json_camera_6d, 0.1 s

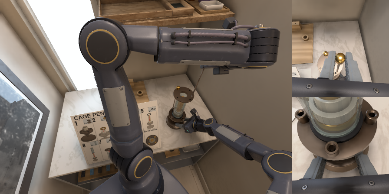R 221 161 874, -48 5 87, 73 -52 44, 50. L 227 -124 512, -4 -10 99, 100 -4 3, 17. Base. Head 54 50. Camera 1541, 0 -64 -77
{"right": {"position": [0.221, 0.161, 0.874], "rotation": [-0.477, -0.852, -0.217, 0.734, -0.521, 0.436], "gripper": 0.050}, "left": {"position": [0.227, -0.124, 0.512], "rotation": [-0.036, -0.994, -0.106, 0.999, -0.039, 0.032], "gripper": 0.017}, "base": [0.000, 0.000, 0.000], "head": [0.940, 0.872]}

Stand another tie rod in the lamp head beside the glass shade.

{"right": {"position": [0.220, 0.167, 0.880], "rotation": [-0.482, -0.851, -0.206, 0.733, -0.521, 0.436], "gripper": 0.050}, "left": {"position": [0.223, -0.120, 0.518], "rotation": [-0.029, -0.996, -0.088, 0.999, -0.032, 0.027], "gripper": 0.015}, "base": [0.000, 0.000, 0.000], "head": [0.937, 0.872]}
